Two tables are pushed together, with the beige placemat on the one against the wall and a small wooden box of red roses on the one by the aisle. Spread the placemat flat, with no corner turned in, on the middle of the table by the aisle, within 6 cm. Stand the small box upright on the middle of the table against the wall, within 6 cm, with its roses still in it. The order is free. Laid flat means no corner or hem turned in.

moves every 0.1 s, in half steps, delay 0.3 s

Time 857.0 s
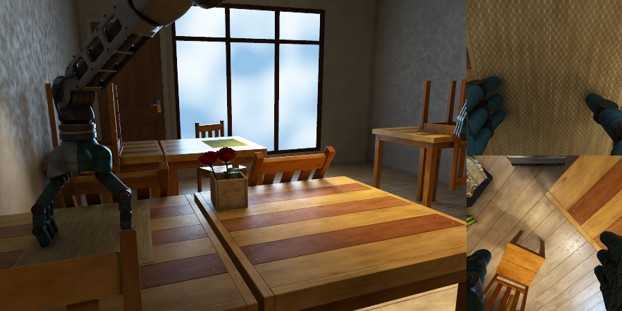C511 R685528465500600500411500545202t500381732i537616735m500616735r463616735e683390365 L401586452499600500596501528160t500595732i537407735m500407735r463407734e486446401

L539504459501506498500
L560504437501510498500
L573504422498512499500
L581502418498512499500m500501500
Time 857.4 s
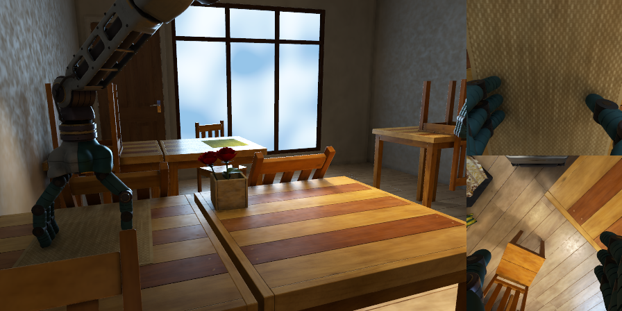C511 R685528465500600499411500545202t500381732i537616735m500616735r463616735e683390365 L402586450499600500596501527160t500595732i537407735m500407734r463406734e487444401

L585502423497512498500r500502501
L587504427497512498500
L592504433497514498500
L598504442495512497500
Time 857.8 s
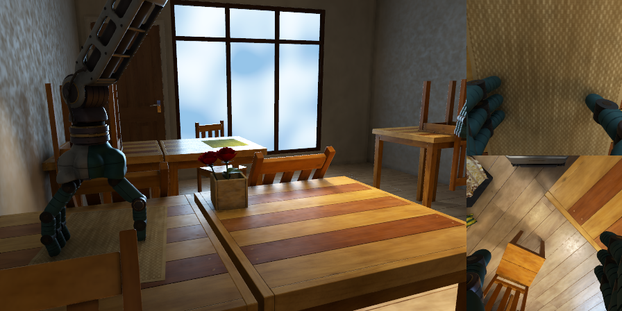C511 R685528465500600499411500545202t500381732i537616735m500616735r463616735e683390365 L417586436499600502598501519160t500595732i537407735m500407734r463406734e491425398

L602504453495512497500t500501500
L608504469495510497500r500503500
L612504481497506498500
L613504492497504498500t500502500
